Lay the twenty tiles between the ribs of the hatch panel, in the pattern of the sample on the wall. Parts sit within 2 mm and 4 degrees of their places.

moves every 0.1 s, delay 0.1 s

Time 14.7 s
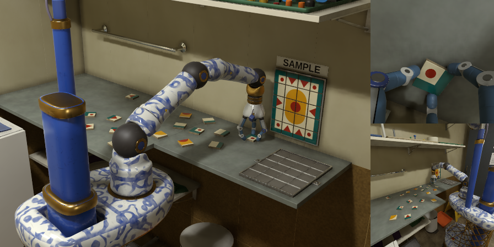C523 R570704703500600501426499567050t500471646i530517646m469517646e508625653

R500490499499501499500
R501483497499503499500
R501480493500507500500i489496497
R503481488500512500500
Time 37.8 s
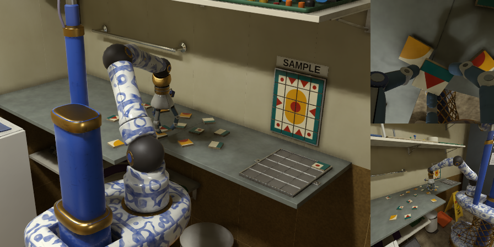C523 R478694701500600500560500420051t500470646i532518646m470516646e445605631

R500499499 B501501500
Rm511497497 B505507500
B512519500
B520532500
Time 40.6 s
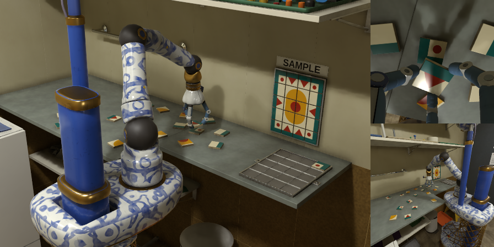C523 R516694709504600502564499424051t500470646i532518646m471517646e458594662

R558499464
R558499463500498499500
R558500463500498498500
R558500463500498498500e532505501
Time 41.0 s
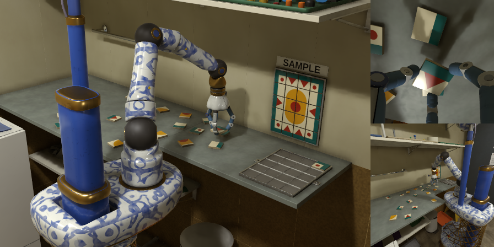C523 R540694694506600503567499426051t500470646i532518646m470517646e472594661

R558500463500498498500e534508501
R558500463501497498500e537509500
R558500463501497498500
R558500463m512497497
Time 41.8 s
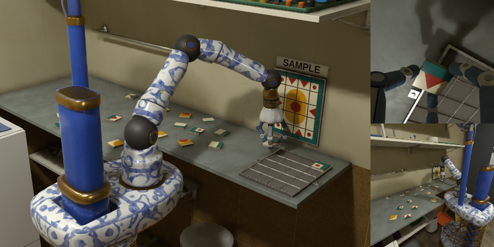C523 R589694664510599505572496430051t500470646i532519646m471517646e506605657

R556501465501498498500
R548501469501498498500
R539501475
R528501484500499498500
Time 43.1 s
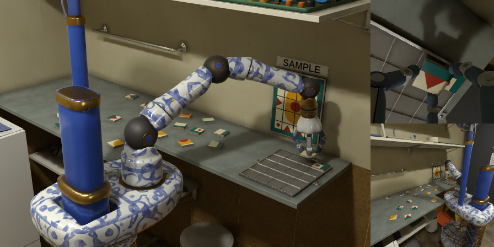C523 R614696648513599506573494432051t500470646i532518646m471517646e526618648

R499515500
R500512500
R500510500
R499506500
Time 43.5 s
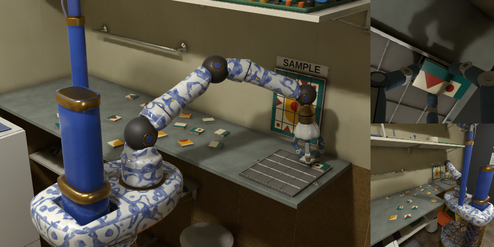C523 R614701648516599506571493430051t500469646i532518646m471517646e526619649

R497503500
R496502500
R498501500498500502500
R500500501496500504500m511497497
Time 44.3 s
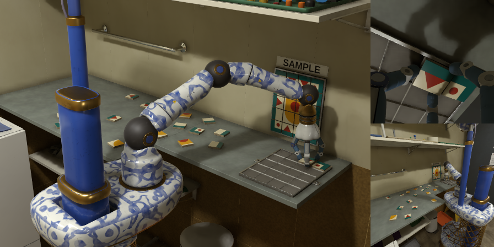C523 R614702648509600500571494430052t500470646i532519647m471518647e528624651

Rt500498500i501501500m499501500
Rt500497500i502501500m499501500
Rt500497500i502501500m498501500
Rt500491500i505503500m496503500
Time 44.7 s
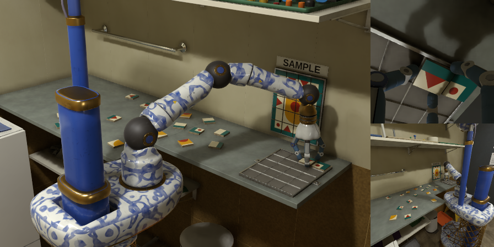C523 R613702648509600500571494430056t500468646i535520647m469518647e528624651

Rt500489500i504503500m496502500
Rt500489500i501501500
Ri498499500
Rt500495501i497498500
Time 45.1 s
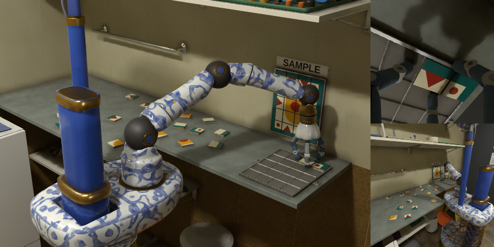C523 R613702648509600500571494430068t500457646i537522647m466520647e528624650

Rt500497501
Rt500498501
Rt500499501
Rt500500501
Rt500499500i501501500m498501500
R500497500
R499492500499499500500
R493486503499498500500t500501500m499500500
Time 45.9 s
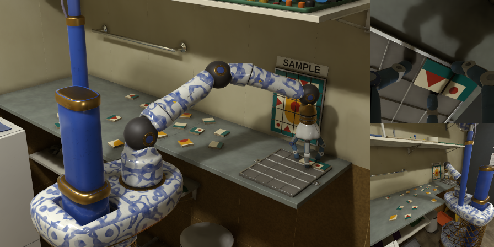C523 R613702648509600500571494430069t500456647i536521647m464521647e528623650

R486484508500496500500t500502500
R476484514500494500500
R465486519499491501500
R454491526498488501500
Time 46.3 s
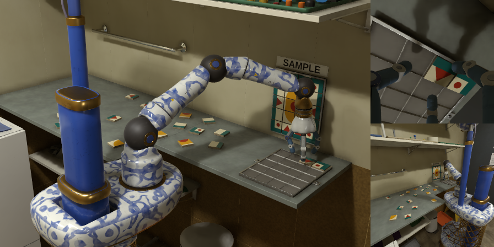C523 R606696652509600500576493435068t500458647i536521647m464521647e519614654

R445496530498486501500
R441498533499485502500
R440499533499485502500e455475509
R441500532498485502500
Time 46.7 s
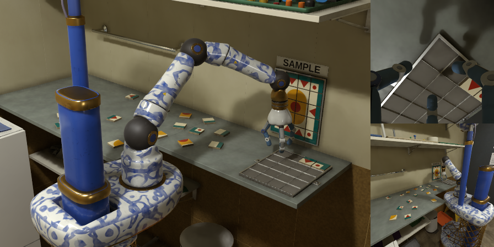C523 R584694665508600501587493452068t500458647i536521647m464521647e500602658

R440500533498485502500
R441499533499485502500
R441499532499485502500
R441500533499485502500
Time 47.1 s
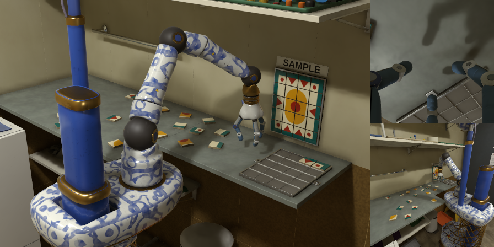C523 R559694678507600500596493472068t500458647i536521647m464521647e483593656

R441500533499485501500
R441500533499485501500
R440499532499485502500
R441499532499485502500e474496497
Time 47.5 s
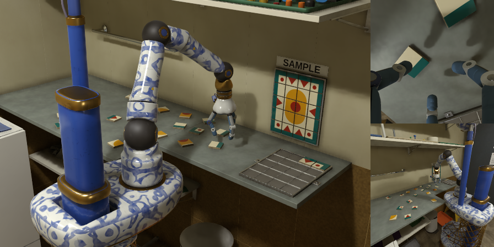C523 R534694691506600500600494493068t500458647i536521647m464521647e471589653

R441500533499484502500
R441501533499485502500
R442500533499485501500
R441500532500485501500
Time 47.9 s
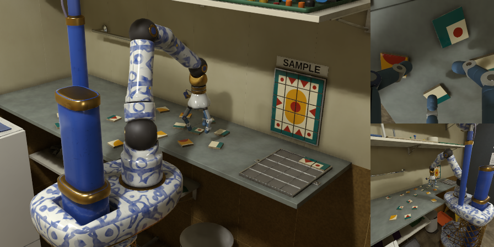C523 R509694705505600500599496515068t500458647i536521647m464521647e461588652

R441500532500485502500
R442500532500485502500
R442500533500485502500
R441500533500485501500
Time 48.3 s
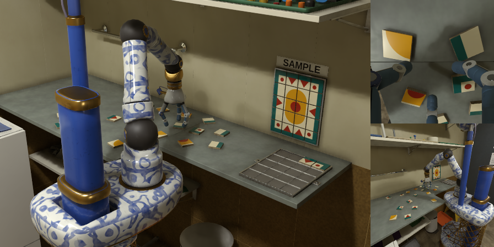C523 R485694718503600500593497536068t500458647i536521647m464521647e454590655

R441500532500485501500
R441500532500485502500e478514515
R441500532500484502500
R441501533500485501500
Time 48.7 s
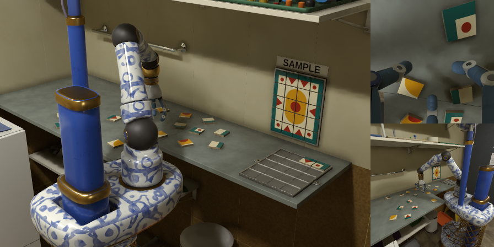C523 R460694732502600500583498555068t500458647i536521647m464521647e445596661

R442501533500485501500
R442502533501485502500
R443502532501485502500
R451503527501487502500
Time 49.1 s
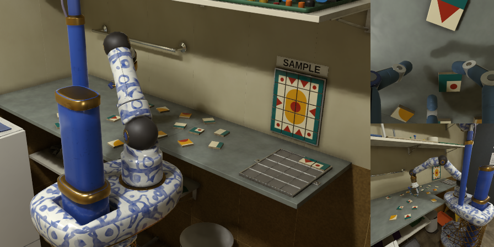C523 R435694745501600499569500572068t500458647i536521647m464521647e437607670

R460504522501490501500
R473504516501493501500
R483503511501495501500
R493501505
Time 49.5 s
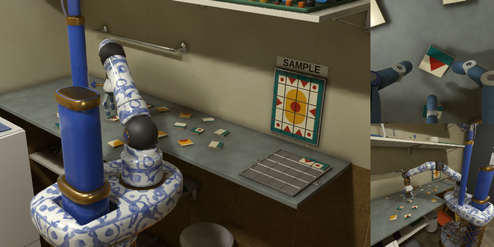C523 R420696753501600500559500581068t500458647i536521647m464521647e433616675

R498500501
hold
hold
R501507500
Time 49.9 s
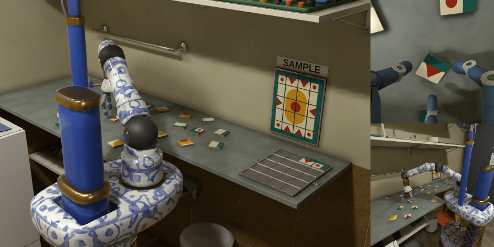C523 R419696754500600500558500582068t500458647i536521647m464521647e433616676

R501515499
R501518499
R501516499
R501512500
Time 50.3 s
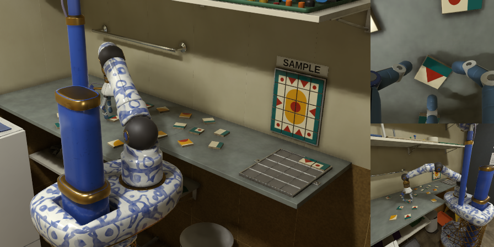C523 R419702754500600500558500582068t500458647i536521647m464521647e433618676

R500509500
hold
R500502499
R500502499499500500500
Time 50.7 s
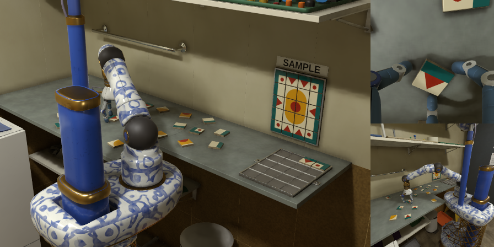C523 R419704754500600501558500582068t500458647i536521646m464521647e433618677

Rt500503500i498498500m503498500
Rt500509500i493495500m507495500
Rt500512500i490494500m510494500
Rt500512500i490494500m511494500
Rt500512500i497498500m504498500
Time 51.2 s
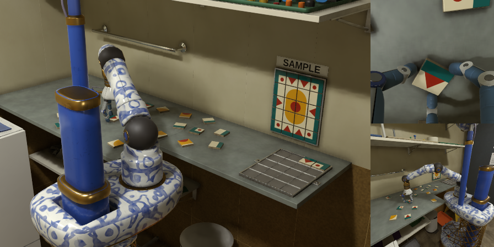C523 R419704754500600501558500582053t500469647i531518647m469518647e433618677

Rt500501499i496498499m505498498
Rt500503497i491495497m509495496
Rt500503497i489493496m512493496
Ri490494497m511495497
hold
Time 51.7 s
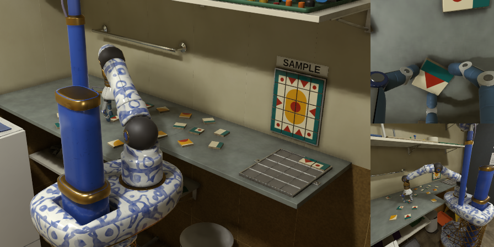C523 R419704754500600500558500582051t500470646i531517646m469517646e433619677

Ri490496498
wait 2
R501496499
R502490499
R507483497500502500500
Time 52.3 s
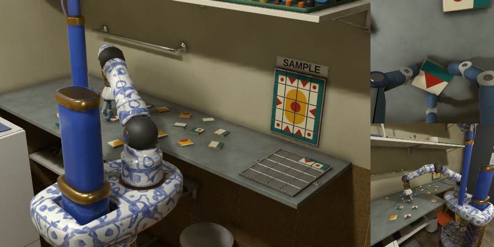C523 R419704754500600500558500582051t500470646i531517646m470517646e433618677

R514479493500504500500
R525479486500507499500e506477485
R536482481500509499500e508473481
R547489475500512499500
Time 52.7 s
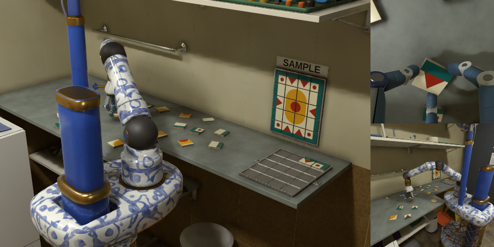C523 R427696750500600500563499577051t500470646i531517646m470517646e436609671

R556495470500514499500
R560498468500516498500
R561498467500516498500
R561499468500516498500
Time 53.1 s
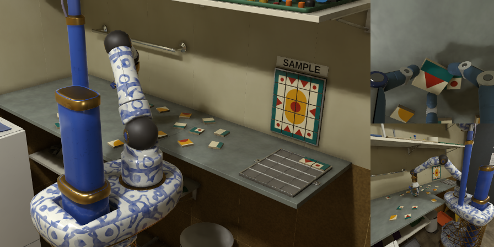C523 R450694738502600501578498563051t500470646i531517646m470517646e444597662

R561499468501516498500
R561499468501516498500
R560499468500516499500
R560499468500516499500i489497497m510496497e516492490
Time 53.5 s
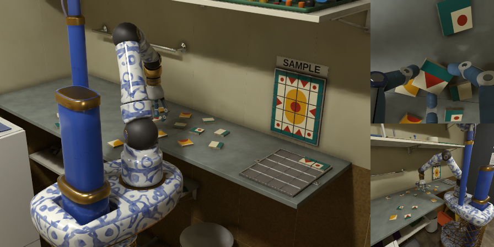C523 R475694725504600503590496543051t500470646i531517646m470517646e453591655

R560499468501516499500
R559499468501515498500
R560500468501515498500
R560500469501516498500
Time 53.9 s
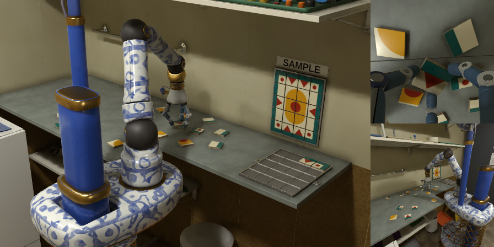C523 R500694711505600503597494522051t500470646i531517646m469517646e460588652

R560499468501516499500
R560499468501516499500
R560500468501516499500
R560500469501515498500e521506508
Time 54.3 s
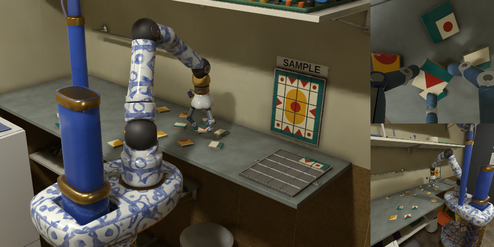C523 R525694698507600504600494499051t500470646i531517646m469517646e470588652

R560500469501515498500e523508509
R560500468502516499500i489496497m511497497e527510508
R560500468502516499500
R559500468502515498500
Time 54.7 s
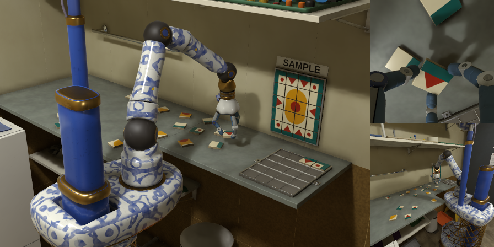C523 R551694685508600504597493476051t500470646i531517646m469517646e482593656

R559500468502515498500
R559500468502516499500
R560500469502516499500
R560500469502516499500
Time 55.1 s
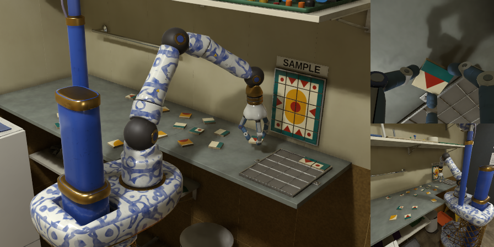C523 R575694672510599505589493455051t500470646i531517646m470517646e498600657

R559501469503515498500
R551501473503513498500
R541501479502511498500
R528501486501508499500
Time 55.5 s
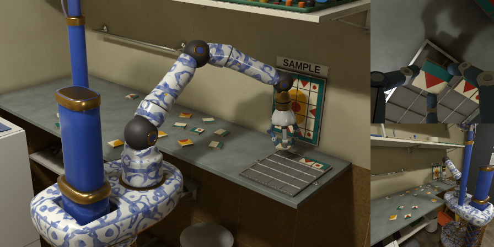C523 R598694660512599505578494438051t500470646i531517646m470517646e514610654

R517501491501504499500
R508500496501502499500
hold
R500500501
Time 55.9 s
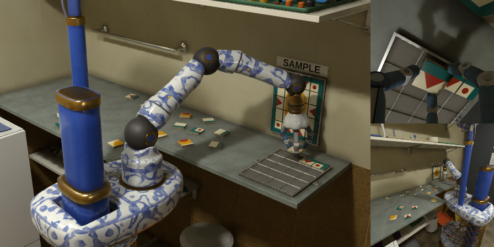C523 R605694657513599506574494433051t500470646i531517646m470517646e518612653

hold
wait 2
R500499501
hold
hold
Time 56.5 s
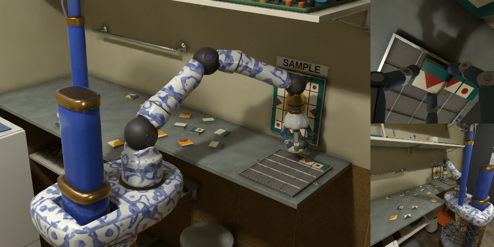C523 R605695657513599506574494433051t500470646i531517646m470517646e518612653

hold
R499507500500500499500e498502506
R498513501500501498500
R499515501
R499513500
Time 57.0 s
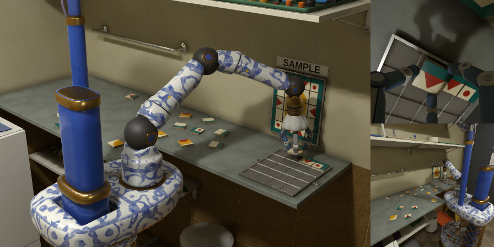C523 R604698657515599506573493432051t500470646i531517646m470517646e517613655

R499509499
R499506500
R498503500
R497501500t500503499i488496496m511497497
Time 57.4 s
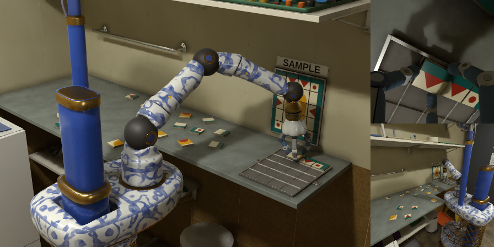C523 R604702657515599506573493432051t500470646i531517646m470517646e518614656

R498500500498500502500
R500500500497500505500i488497497
R501501501497500506500
R501501501497500505500i491497498m508498498
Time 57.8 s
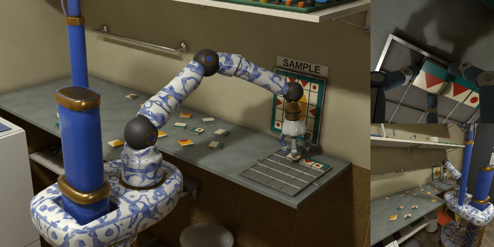C523 R604702657511599503574494432051t500470646i531517646m470517646e520617656

R500500500498500503500t500501500i497499500m503499500
R500500500t500499500i501500500m499500500
Rt500498500m499500500
Rt500497500i501500500m499501500
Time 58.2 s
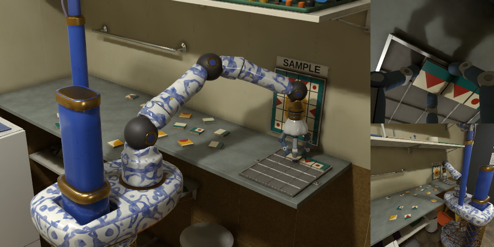C523 R604702657507600501574495433053t500469646i532518646m469518647e521618656

Rt500497500i501501500m498501500
Rt500493501i504502500m496502500
Ri505503500
Rt500495500i503502500m498501500
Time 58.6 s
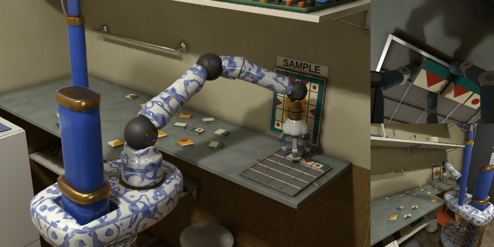C523 R604702658507600501574495433060t500464646i535519646m466519647e521618656

Rt500497500i500501500
Ri498500500
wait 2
R500495500t500498500i501500500m499501500
R499491501
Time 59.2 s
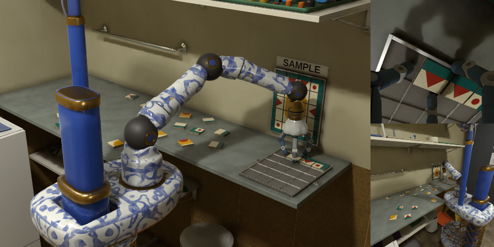C523 R604702658507600501574495433065t500460646i535521646m465520646e521618656

R494486504500498500500
R487484508500495500500
R476485514499491501500
R467487520499487501500
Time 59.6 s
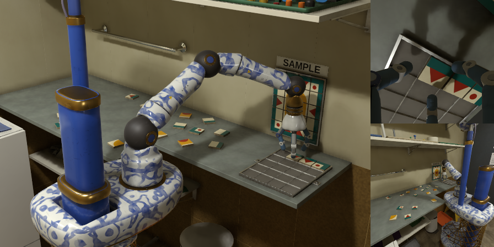C523 R600697660507600501577495436067t500458646i536521646m464520646e515613657

R456491527499482501500
R448496532498479501500
R444499534498478501500
R444499534498478501500e460480504
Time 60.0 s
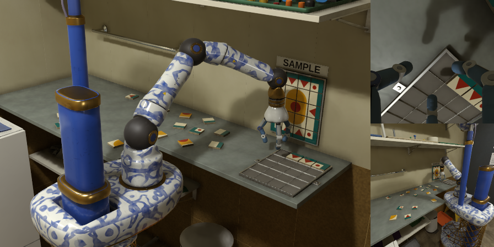C523 R581694671507600501591494458067t500458646i536521646m464521646e500602659

R443499534498478502500e462483502
R443500535498478502500e466485499
R444500535499478502500e469487497
R445500534499477502500
